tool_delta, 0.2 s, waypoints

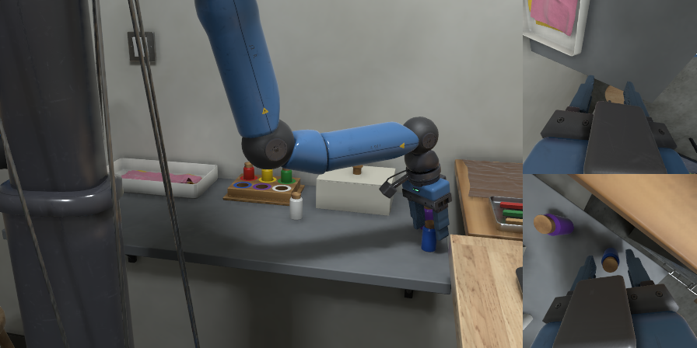R 363 506 1096, 22 97 12, 48 0 -87, 57. L -516 407 1369, 6 98 20, -10 20 -97, 56. Base. Camera 1360, 0 33 95, 100 1 0

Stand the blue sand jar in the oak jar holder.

R498500508500500500500 L500500500 B500500500
